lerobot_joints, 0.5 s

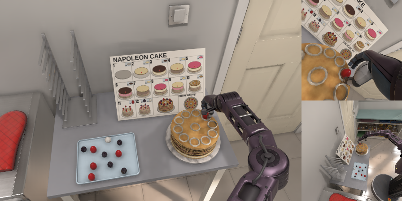R joints 99 45 -115 62 102 -40 4, 655 -295 936, 0 0 -100, 98 20 0, 31, tips 13 17 104, 20 61 105, 5 61 106, -8 34 55, -18 32 49. Torso joints 630. Base. Camera 43 -89 1721, 65 3 -76, 3 -100 -1
{"j1.pos": 99.4, "j2.pos": 44.8, "j3.pos": -115.3, "j4.pos": 62.3, "j5.pos": 102.3, "j6.pos": -39.6, "j7.pos": 4.1, "grip.pos": 39, "thumb_x.pos": 12.5, "thumb_y.pos": 17.2, "thumb_z.pos": 104.4, "index_x.pos": 20.4, "index_y.pos": 61.2, "index_z.pos": 104.8, "middle_x.pos": 5.4, "middle_y.pos": 60.9, "middle_z.pos": 105.7, "ring_x.pos": -8.2, "ring_y.pos": 34.0, "ring_z.pos": 54.9, "little_x.pos": -17.7, "little_y.pos": 32.4, "little_z.pos": 49.1, "t1.pos": 629.6, "forward.pos": 0.0, "left.pos": 0.0, "turn_left.pos": 0.0}

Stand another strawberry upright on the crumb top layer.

{"j1.pos": 108.3, "j2.pos": 44.2, "j3.pos": -121.9, "j4.pos": 78.7, "j5.pos": 95.0, "j6.pos": -38.6, "j7.pos": 19.5, "grip.pos": 43, "thumb_x.pos": 12.5, "thumb_y.pos": 15.2, "thumb_z.pos": 104.4, "index_x.pos": 19.4, "index_y.pos": 63.2, "index_z.pos": 104.8, "middle_x.pos": 5.4, "middle_y.pos": 62.9, "middle_z.pos": 104.7, "ring_x.pos": -8.2, "ring_y.pos": 34.1, "ring_z.pos": 55.0, "little_x.pos": -17.6, "little_y.pos": 32.4, "little_z.pos": 49.4, "t1.pos": 629.3, "forward.pos": -0.1, "left.pos": 0.1, "turn_left.pos": 0.0}
